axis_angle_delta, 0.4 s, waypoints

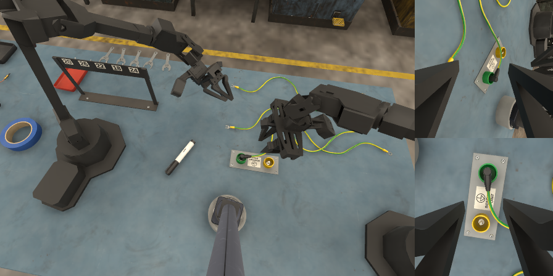R 189 -41 116, -14 28 -95, 94 35 -3, 34. L 310 100 110, -25 -78 -57, -39 -46 80, 44. Camera -100 21 648, 43 15 -89, 32 -95 0

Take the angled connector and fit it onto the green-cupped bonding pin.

done
